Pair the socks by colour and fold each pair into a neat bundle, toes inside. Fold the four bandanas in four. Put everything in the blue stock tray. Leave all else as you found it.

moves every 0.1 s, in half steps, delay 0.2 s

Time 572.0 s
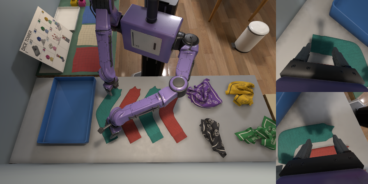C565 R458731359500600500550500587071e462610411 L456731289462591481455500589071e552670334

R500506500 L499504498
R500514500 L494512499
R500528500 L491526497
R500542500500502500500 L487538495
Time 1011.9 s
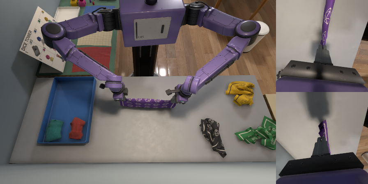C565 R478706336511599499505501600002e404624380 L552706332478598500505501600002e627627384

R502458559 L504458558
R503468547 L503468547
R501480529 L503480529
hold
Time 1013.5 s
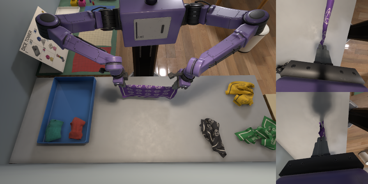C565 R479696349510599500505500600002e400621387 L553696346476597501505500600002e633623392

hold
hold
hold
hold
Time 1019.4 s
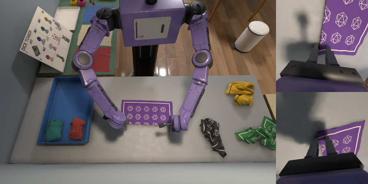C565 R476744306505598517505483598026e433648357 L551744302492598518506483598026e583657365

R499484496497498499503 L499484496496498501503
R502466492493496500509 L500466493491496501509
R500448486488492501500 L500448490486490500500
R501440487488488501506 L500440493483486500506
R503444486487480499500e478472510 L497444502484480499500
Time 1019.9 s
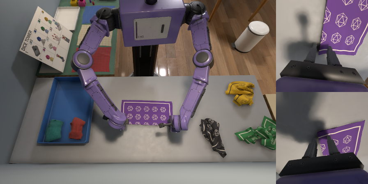C565 R476741305504599515503485599035e432645357 L551741301492599515505485599035e587653364

R508452487491474497505e484482509 L491452516487474499505
R514462488491468494500e487490506 L486462532489466498500
R518466487493462493506e496496501 L480466545490460500506
R525470490493456493500e498496501 L477470558492456498500
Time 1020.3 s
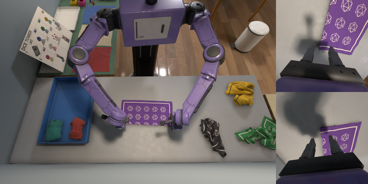C565 R477732303504600509492492599046e429641359 L551732302492600505493494600046e597645365

R529476492493454493505e502502499 L475474566494454499505
R533482494493452493500 L472482568497452499500
R533486494494452495506 L470486565498450501506
R534492496495452496500 L467492562498452501500
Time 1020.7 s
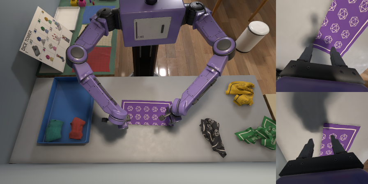C565 R481728301506600506469496595057e429641359 L547728311492600498469499595057e604637368

R534494496496454498506 L467494554498454501506
R535498498498456497500 L468498552500456500500
R534498500501458497506 L467500550500456500506
R538500503504458495500 L462500551500456500500
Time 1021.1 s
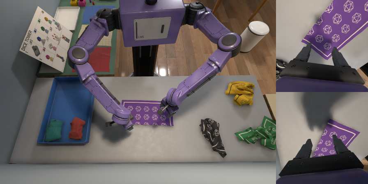C565 R486726300507600505444500583069e432642357 L542726321493600495445500583069e606634369

R538500503507458495505 L460500547500456500505
R541500503507456495500e535522488 L457500547500456500500
R542500505508456497504e539524490 L456500545500458500504e470492492
R545500505507456495500 L455500541500458500500e470494492
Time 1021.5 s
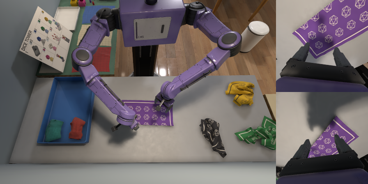C565 R492726300508599509426500567080e437644356 L536726329494600493426500567080e604632368

R546500507508458494500 L453498535501458502500e464494491
R545502508508458494500 L454500529503456501500
R545502508505458494500 L453502523503456501500
R546510510504458495500 L454510517502456499500
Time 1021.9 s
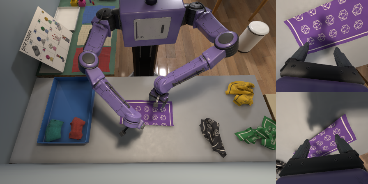C565 R499726301507599515412499547084e444648354 L528726335496600492412500548084e598631367

R546518514505458497500 L454518515503458501500
R546528517504460499500 L455528512504460499500
R543534519504462499500 L458534510504462499500
R537532515503468501500 L465532505504468499500
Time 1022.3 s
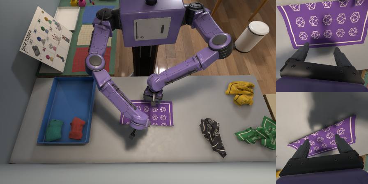C565 R507728303506598520403500525084e453651353 L521728338498600493403500524084e591634365

R529528514503476501500 L473528504502476499500
R517516507500484500500 L482516503502486499500
R509508506
L498502501500498500500
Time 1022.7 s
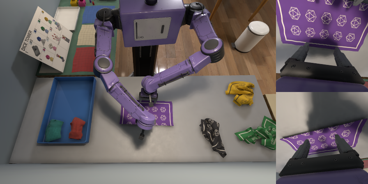C565 R513733305502597523400500507084e459654353 L515733339500600495400500507084e585638364

R501500502500500500500
L500500500
hold
hold
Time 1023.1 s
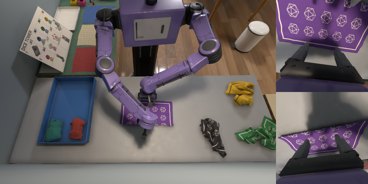C565 R513733306501597522400500505084e459654353 L515734339500600495400500505084e585638364

R500506500 L500506500
R500514500 L500514500
R500524500 L502526499
R500532500 L502534499498500501500
R502538499 L502540499
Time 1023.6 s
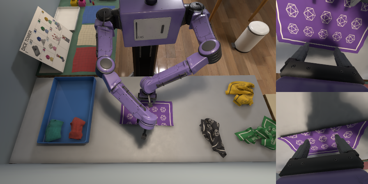C565 R513735306501597523400500505084e460655354 L515735339500600495400500505084e585640364

R501542502 L502542499
R503542501 L502544499
R501538502 L502540499497500499500
R501530502 L502532499
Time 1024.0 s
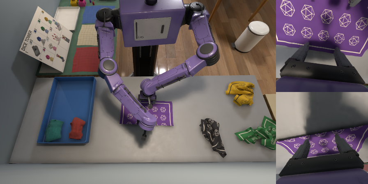C565 R513742306501597523400500505084e463659354 L515742339500600494400500505084e584644363

R501520502 L502522499
R501514502 L502514499
R500510500 L500510500
hold
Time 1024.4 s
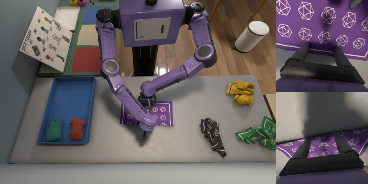C565 R514746306501597523400500505084e465661355 L515746339500600493400500505084e583646363

hold
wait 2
R500504500500500500492 L500508500500500500492
hold
hold
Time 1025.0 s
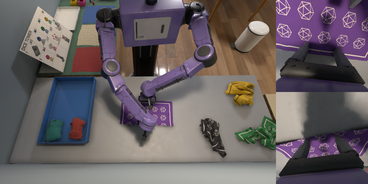C565 R514746306501597522400500505084e465662355 L515746339500600493400500505084e583647363

hold
R499504498
R499504498502500499492 L500508500500500500492
hold
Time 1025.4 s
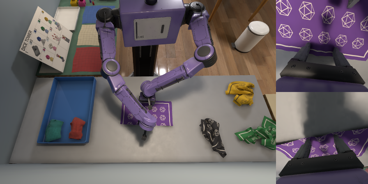C565 R514746306501598522400500505076e465662355 L515746339500600493400500505077e583647363

hold
R500504500500500500500
hold
R500504500500500500493 L502508499500500500492
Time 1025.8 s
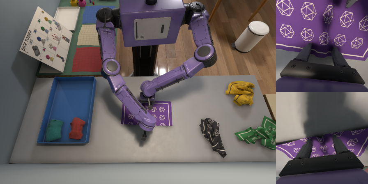C565 R514746306501597522400500505068e465662355 L515746339500600493400500505069e583647363

hold
R499504498
hold
R499504498500500500492 L502508499500500500492
hold
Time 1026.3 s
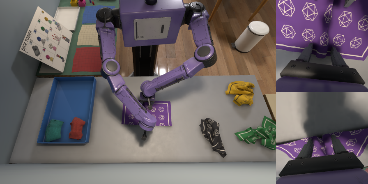C565 R514746306501598522400500505061e465662355 L515746339500600493400500505061e583647363

hold
hold
R500504500502500499492 L500508500500500500492
hold
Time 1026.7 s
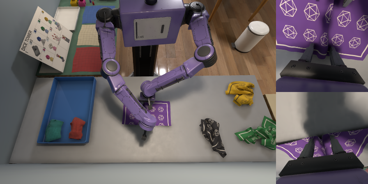C565 R514746306501598522400500505054e465662355 L515746339500600493400500505053e583647363

R500504500502500499492 L500508500500500500492
hold
R499504498500500500492 L500508500500500500492
hold
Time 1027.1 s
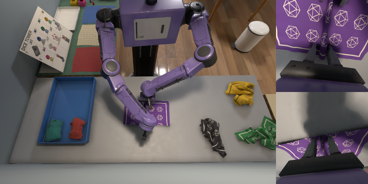C565 R514746306501598522400500505038e465662355 L515746339500600493400500505038e583647363

R499504498500500500493 L502508499500500500492
hold
R500504500500500500491 L502508499500500500491
hold
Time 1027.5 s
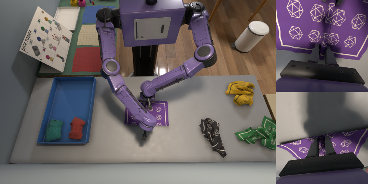C565 R514746306501598522400500505023e465662355 L515746339500600493400500505023e583647363

R500504500500500500494 L500508500500500500493
hold
hold
R500504500503500501495
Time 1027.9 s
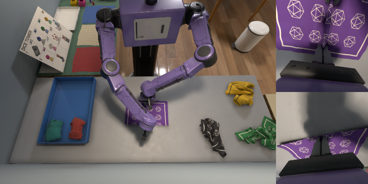C565 R514746306501598522400500505007e464661355 L515746339500600493400500505008e583647363

hold
hold
hold
hold
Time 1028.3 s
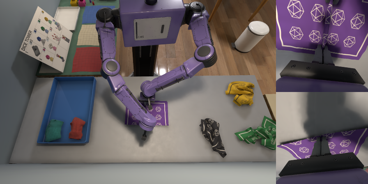C565 R514746306501597522400500505006e465662355 L515746339500600493400500505008e583647363

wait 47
R499492498500500500500 L500496500
R500478500e483492497 L500480500497500499500
R499458498 L500458500
R500440500497500499500 L500438500494500499495
R500426500 L501422502493500500500
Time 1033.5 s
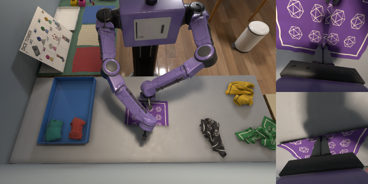C565 R514745306501597522400500505005e463661355 L515745339500600492400500505007e583645363

R500418500 L501416502493500500500
R500414500498500501500 L500412500493500500500
R500412500498500501500 L500412500493500500500
R498412501 L501412502493502500500
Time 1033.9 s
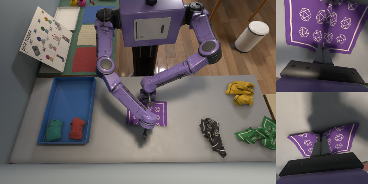C565 R514733306501598521400500505005e458653353 L515733339499599488400500505006e586636364

R499412503497500499500e474456498 L499412503493502500500
R499412503497502499500 L502412503
R499412503 L501412504496502501500
R498410501497502499500 L502412503493502500500
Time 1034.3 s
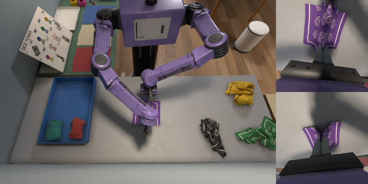C565 R514719306501598519400500505006e454645353 L515718339499599484400500506006e590627366

R498412504497504499500 L502412503493502500500
R498414504496504501500 L502416503493502500500
R498420504 L501422504494502499500
R499432503498502501500e495466506 L501436504496504501500
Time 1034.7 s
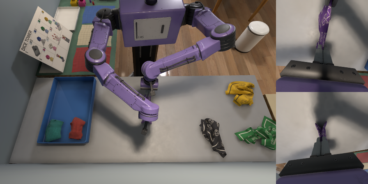C565 R513704306502599517400501507006e451636354 L515704339498598480400500507006e593619369

R498448501e498478504 L501450502
R498468501e497490502 L501470502
R500484500
L500494500499500498500
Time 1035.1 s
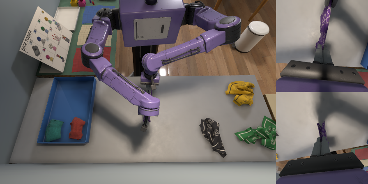C565 R513693307502599516400500508006e450632354 L516694340498598478400500508006e595614372

hold
L500500500
hold
hold
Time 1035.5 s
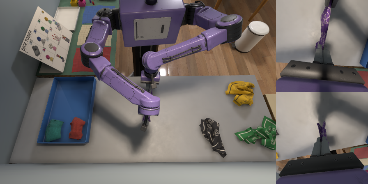C565 R513692307502599516400500508006e450632354 L516692340498597478400500509006e594613372

hold
hold
hold
hold
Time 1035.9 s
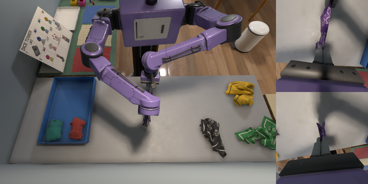C565 R513692307502599516400500508006e450632354 L516692340498597478400500508006e594613372

hold
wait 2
B501500496
B503500488
B507500475
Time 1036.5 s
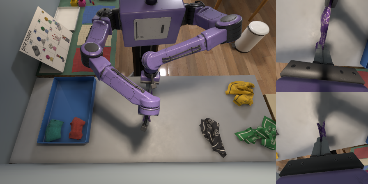C565 R513692307502599516400500508006e450632354 L516692340498597478400500509006e594614372

R496500498 L497500499 B510500462
R495502496500502500500 B513499451
B516499441
R496500501 B519499433
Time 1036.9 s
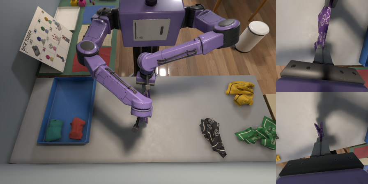C565 R500692304503599516402500518006e442632358 L506692337496597478402500518005e587613361

L498500501 B520499427
L498500501 B521498421
L497500502500502500500 B523498417
B524498415
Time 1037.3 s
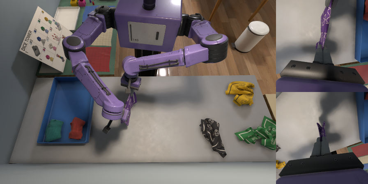C565 R471692303506599515407500538005e425632367 L483692333492597479407500537004e568613341

B523498416
B522498417
B522498422
B520498428
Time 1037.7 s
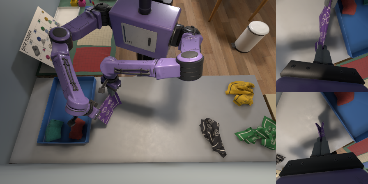C565 R438692308509599513419500558005e408632382 L456692335487597482419500559004e541614323

B518499435
B516499444
L503498501 B513499454
L504498499 B510499464
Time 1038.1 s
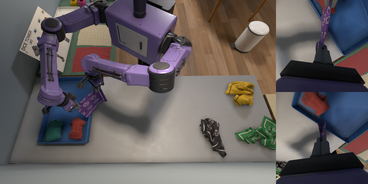C565 R413692318512599511431500572005e397632396 L436692341484597484431500573004e517614314

B506500476
R504498499 L504498499 B503500488
R505498497
hold
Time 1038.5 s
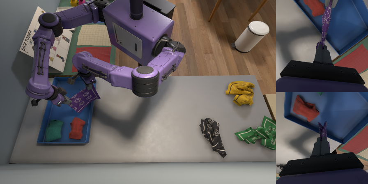C565 R403692324513599510437500577005e394632402 L429692345483597486437500578004e507613311

hold
hold
L500500500
hold
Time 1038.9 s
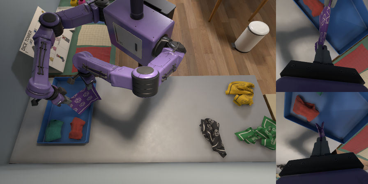C565 R404692323512599510437500577005e394632401 L429692344483597486437500578004e507613311

hold
hold
hold
hold
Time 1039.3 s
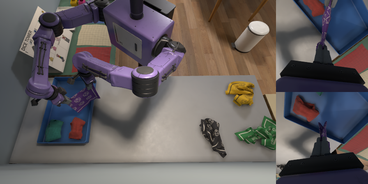C565 R404692323512599510437500577005e394632402 L429692344483597486437500578004e507613311

hold
hold
hold
hold
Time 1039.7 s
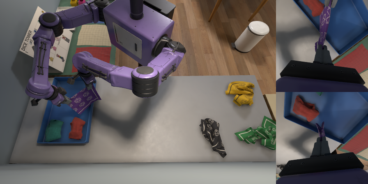C565 R404692323512599510437500577005e394632402 L429692344483597486437500578004e507613311

hold
hold
hold
hold
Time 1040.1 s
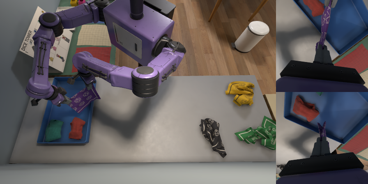C565 R404692323512599510437500577005e394632402 L429692344483597486437500578004e507613311

hold
hold
hold
hold
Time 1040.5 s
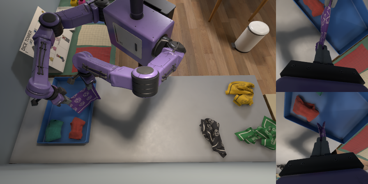C565 R404692323512599510437500577005e394632402 L429692344483597486437500578004e507613311

R492496510500504500500 L495496506500504500500
R482494520500506500500 L487494514499508503500
R468490534498512501500 L475490524498512504500
R457488547498516501500 L470488533496516505500
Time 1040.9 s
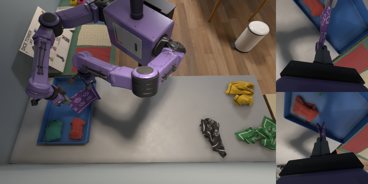C565 R403692324512599510438500578005e393631403 L429692345482597486438500579004e507613311

R451486559499518503500 L462486541496518505500
R448484565499520503500 L460484545496520508500
R447486568499520503500e465488573 L461484546497522509500
R449486570499522503500e466496577 L463486548497522509500
